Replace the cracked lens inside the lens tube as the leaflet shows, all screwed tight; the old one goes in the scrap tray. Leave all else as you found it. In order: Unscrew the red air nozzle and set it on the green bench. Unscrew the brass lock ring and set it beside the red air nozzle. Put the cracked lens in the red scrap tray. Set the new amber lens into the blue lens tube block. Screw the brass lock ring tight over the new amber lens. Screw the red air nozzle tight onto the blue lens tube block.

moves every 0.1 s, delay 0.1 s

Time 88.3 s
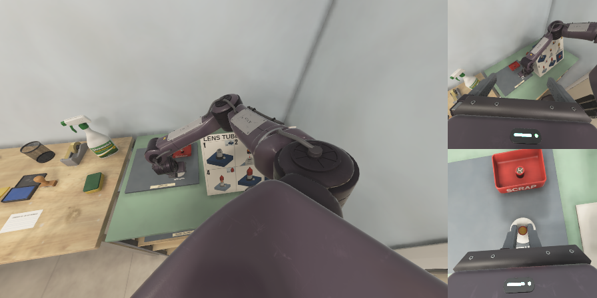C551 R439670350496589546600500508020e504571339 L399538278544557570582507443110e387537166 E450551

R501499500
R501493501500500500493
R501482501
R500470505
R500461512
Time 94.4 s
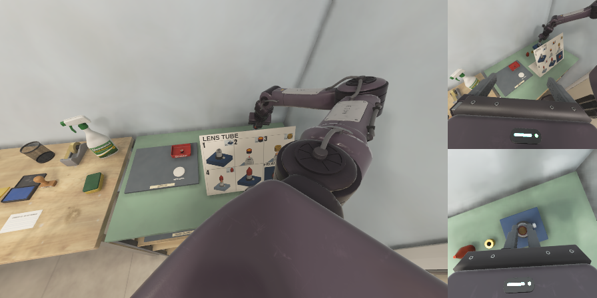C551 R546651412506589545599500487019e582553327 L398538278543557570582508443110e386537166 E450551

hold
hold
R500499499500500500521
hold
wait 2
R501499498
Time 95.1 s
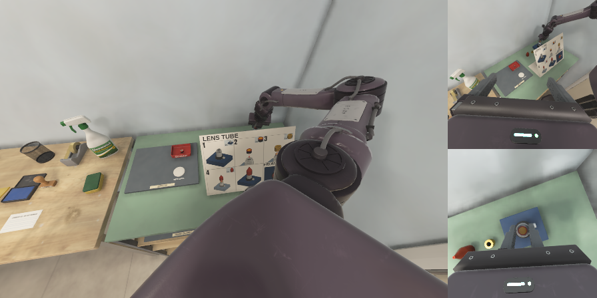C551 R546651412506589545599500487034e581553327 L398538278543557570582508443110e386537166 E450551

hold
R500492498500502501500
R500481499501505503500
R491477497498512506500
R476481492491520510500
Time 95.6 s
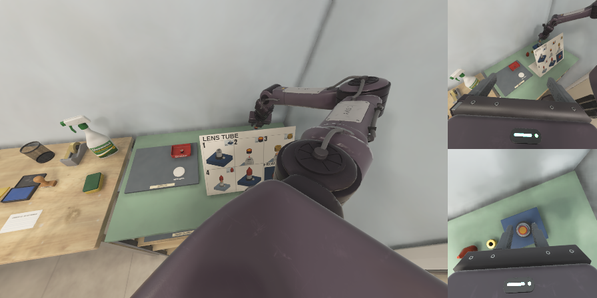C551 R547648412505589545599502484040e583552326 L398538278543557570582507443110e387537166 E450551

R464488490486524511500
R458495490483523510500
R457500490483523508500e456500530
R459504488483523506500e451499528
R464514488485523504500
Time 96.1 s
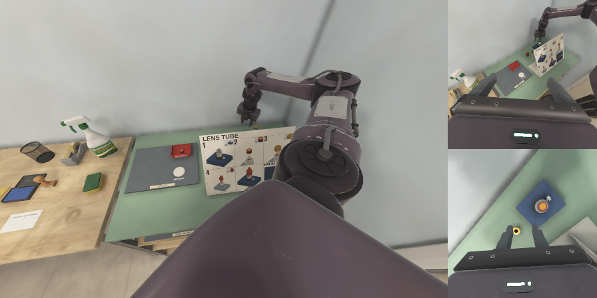C551 R528643408502598519582509443040e568554337 L398538278543557570582507443110e387537166 E450551

R473530490488523503500
R483541494493521502500
R494546497497517501500
R500540498500512500500
R501529498501508500500
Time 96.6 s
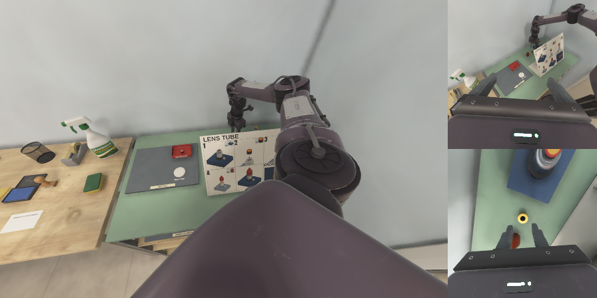C551 R515662404500600500552500414040e547561344 L398539278543557570582507443110e387538166 E450551

R500516498501504501500
R500506498500502500500
R500501499
hold
hold
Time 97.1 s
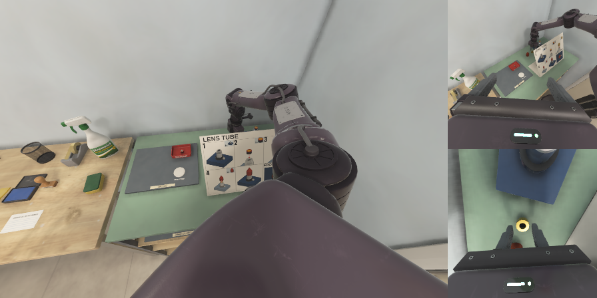C551 R515671404500600500544500410040e543566345 L398539278543557570582508443110e387538166 E450551

hold
hold
R500505498
R500511498
R500511498
R500508499
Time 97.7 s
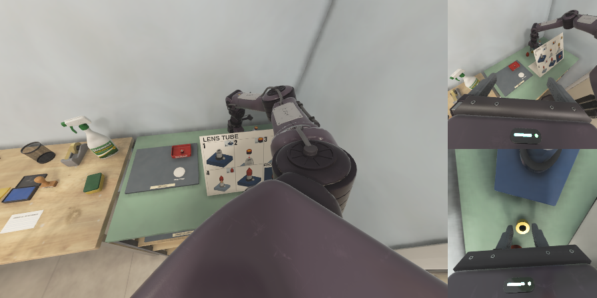C551 R515674404500600500544500410040e541568344 L398539278543557570582508443110e387538166 E450551

R500504498
R501501498
R501499498
hold
hold
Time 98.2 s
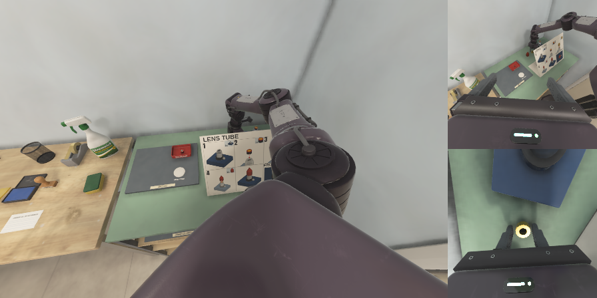C551 R515677404500600500544500410040e540570344 L398539278543557570582508443110e387538166 E450551

hold
R500498498501500501460
hold
R501499498500500500500
hold
hold
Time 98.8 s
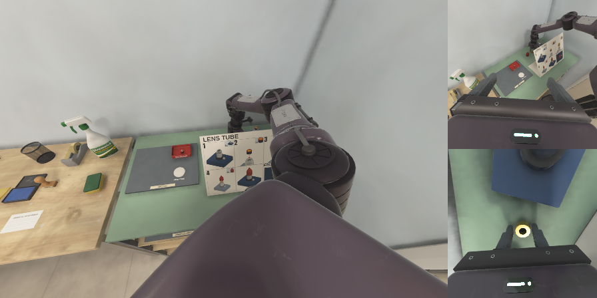C551 R515677404500600500544500410040e541569344 L398539278543557570582508443110e387538166 E450551

hold
hold
hold
R501492499
R501482498500499500500
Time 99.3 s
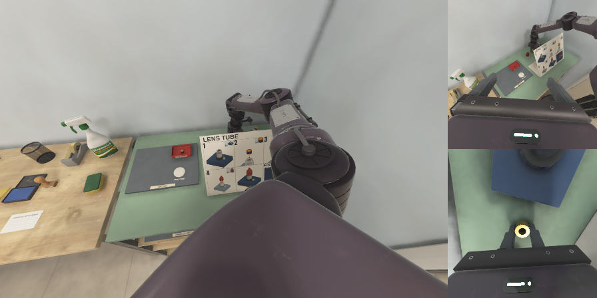C551 R515676404500600500544500410029e541569344 L398539278543557570582507443110e387538166 E450551

R500469498
R500457498500498500500
R505451499500498500500
R514452500500497500500
R525460503500497500500
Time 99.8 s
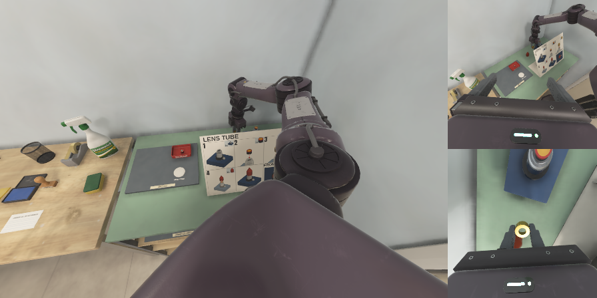C551 R517656405500600501547501412029e550561344 L398539278544557570582507443110e387538166 E450551

R537472506499497500500
R544482508500498500500
R546490508500498500500
R541495506500498500500
R531500504
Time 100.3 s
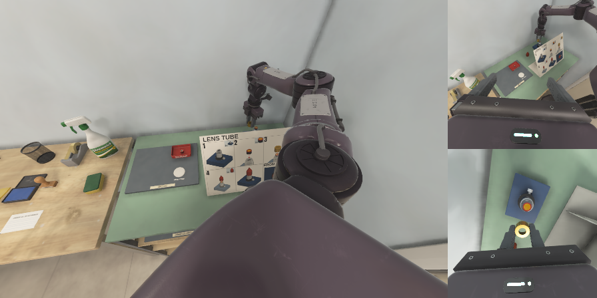C551 R538645409499600500552500414029e559556341 L398539278543557570582508443110e386538166 E450551

R520504502500499499500
R511507501
R505507500501499500500
R502505499
R501502498
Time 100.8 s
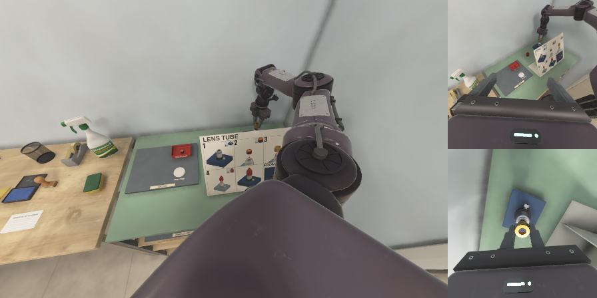C551 R547648411500600500553500415029e560557341 L398539278543557570582507443110e387538166 E450551

R500501498
R500501498
hold
hold
hold
hold
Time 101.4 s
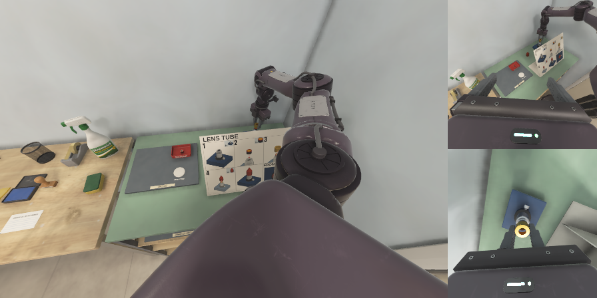C551 R547649411500600501553501415029e560557341 L398539278543557570582507443110e387538166 E450551

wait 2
R499502498
R499506497499499500500
R499507497499492500500
R500506498500483500500
R501503498501471499500
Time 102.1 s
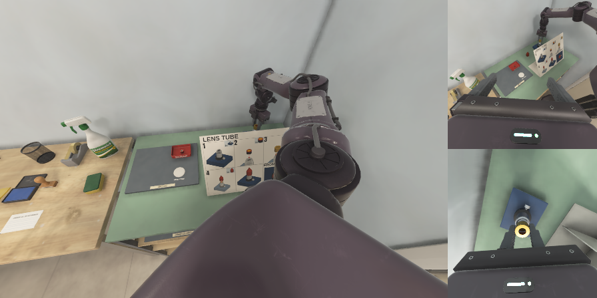C551 R546652410500600499561500420029e558558341 L398539278543557570582507443110e387538166 E450551

R500501499501460500500
R500499498500456500500
R499499498500456500500
R499499497500455500500
R500499497500455500500
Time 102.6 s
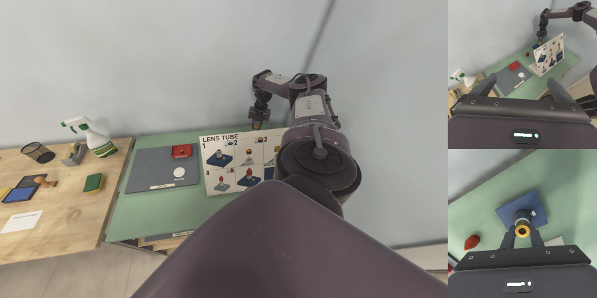C551 R546653410500600500599500485029e557558342 L398539278543557570582508443110e387538166 E450551

R500498497500455501500
R501499497500455500500
R501499498500455500500
R501499498500455500500
R501499499500455500500e493495504
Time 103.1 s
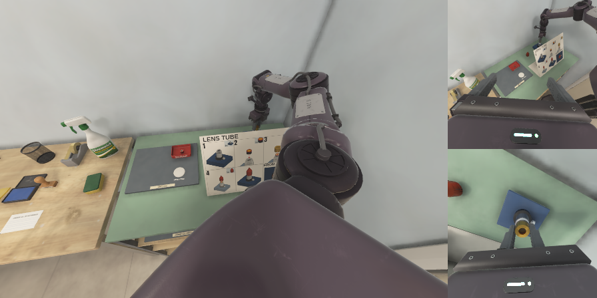C551 R547653410500600500575500567029e558556341 L398539278543557570582507443110e387538166 E450551

R500499499500458500500
R499499499500470500500
R500500498500483500500
R500500498
hold
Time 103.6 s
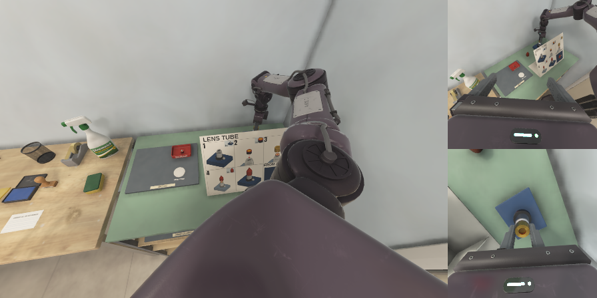C551 R547654411500600500528500596029e557555342 L398539278543557570582508443110e387538166 E450551

hold
R500500498500523500500
R500500498500546500500
R500500497500553500500
R500500497500554500500
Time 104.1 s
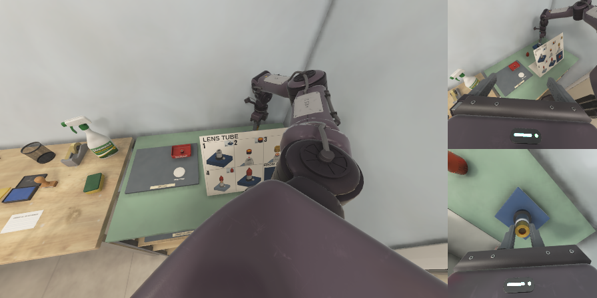C551 R546654411500600500566500575029e557556342 L398539278543557570582508443110e387538166 E450551

R500500497500555500500
R500501497500555500500
R500501497500555500500
R500501497500555500500
R500501497500555500500
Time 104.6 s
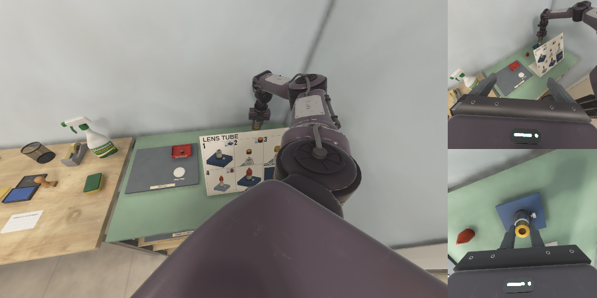C551 R546654411500600500598500481029e558558342 L398539278543557570582508443110e387538166 E450551

R499501498500554500500
R499501498500554500500
R499501498500555500500
R499501498500555501500
R499501498500554501500
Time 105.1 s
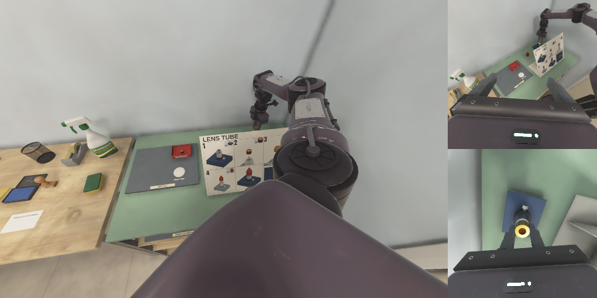C551 R546654411500600500533500406029e557560342 L398539278543557570582508443110e386538166 E450551

R499501498500554500500e496502501
R499501498500554500500
R499501498500555500500
R499501498500555500500
R500501498500555501500
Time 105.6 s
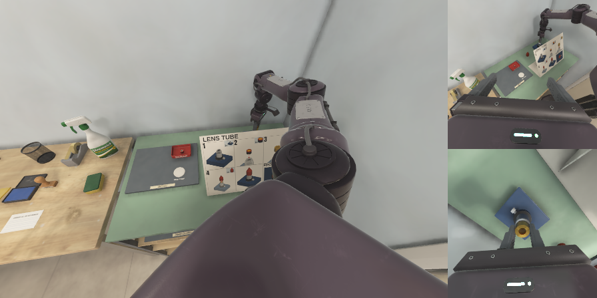C551 R546654411500600500436500424029e557561341 L398539278543557570582508443110e386538166 E450551

R500501498500554501500
R500501498500554500500
R500501498500555500500
R500501498500555500500
R500501498500551500500
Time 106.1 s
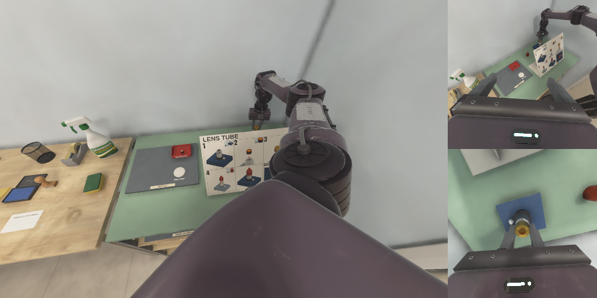C551 R546654411500600500401500517029e557563341 L398539278543557570582508443110e387538166 E450551

R500501498500531500500
R500501498500511500500
hold
hold
R500499498
hold
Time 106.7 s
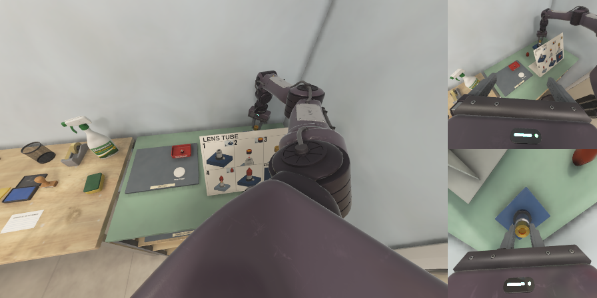C551 R547654411500600500415500552029e557565341 L398539278543557570582508443110e387538166 E450551

hold
hold
R500499498500500500510
hold
hold
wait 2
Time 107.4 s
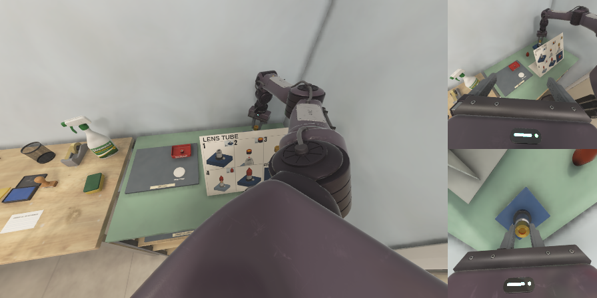C551 R546654411500600500415500552030e557564341 L398539278543557570582508443110e387538166 E450551

hold
R500499498500498500500
R500499498500481500500
R500500497500460500500
R500500498501450500500
